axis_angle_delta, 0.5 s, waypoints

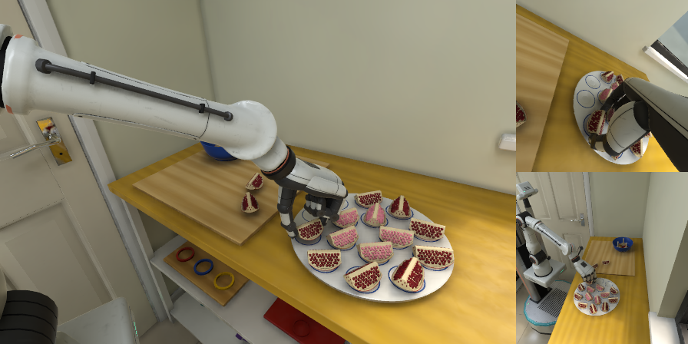R 592 3 47, -1 0 -100, 100 -9 -1, 37, tips 21 27 177, 21 106 178, 9 64 89, -14 61 80, -31 59 73. Base. Camera 282 -365 452, 41 77 -48, 86 -51 -9

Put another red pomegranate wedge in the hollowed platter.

position: 0.0 0.0 -0.7; rotation: -0.19 -0.73 -0.65 0.3; gripper: 4.0; thumb: 0.0 -0.2 0.0; index: 0.0 0.2 0.0; middle: 0.0 -0.1 0.0; ring: 0.0 0.0 0.0; little: 0.1 0.0 0.0
base: 0.0 0.0 0.0
